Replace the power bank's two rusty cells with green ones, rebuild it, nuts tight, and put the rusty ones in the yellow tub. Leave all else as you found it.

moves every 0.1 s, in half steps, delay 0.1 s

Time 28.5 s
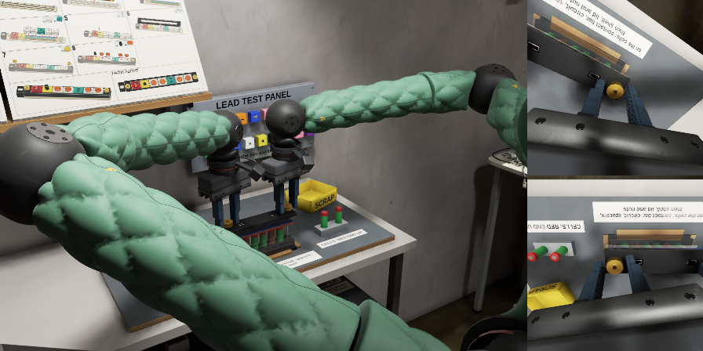C523 R510630520500600500420500439033e633566546 L476630501500600500423500436033e436549383

R501498497500606500500 L499500498500606500500
R502496499500606500500e492484495 L499496498500606500500e490538512
R502496499500606500500 L501498497500606500500
R501496497500610500500e489482494 L502496499500610500500e492534512
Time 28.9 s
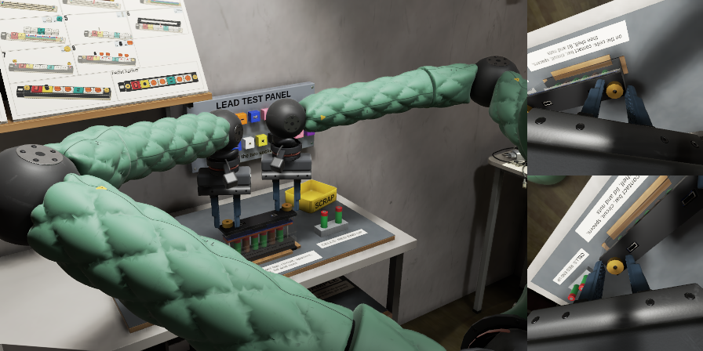C523 R510630520500600500403500523033e633560545 L476629501500600500402500519033e432557383

R501496497500610500500 L501500497500608500500
R501498497500608500500e488480492 L501496497500608500500e494532511
R499498498500606500500 L501498497500608500500
R499496498500608500500 L501496497500608500500e494532511
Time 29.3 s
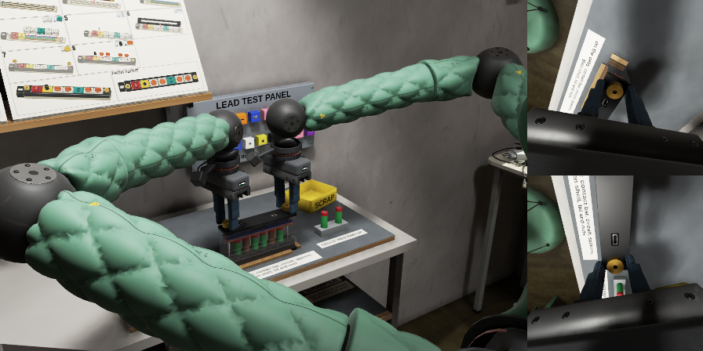C523 R510630520500600500441500580033e633556543 L476630501500600500437500578033e431561383

R501496497500610500500 L501498497500608500500
R501496497502606499500e485476489 L502498499500606500500e495530510
R501498497502608499500 L501498497500608500500
R499496498500608500500e484474487 L501498497500608500500e495528510
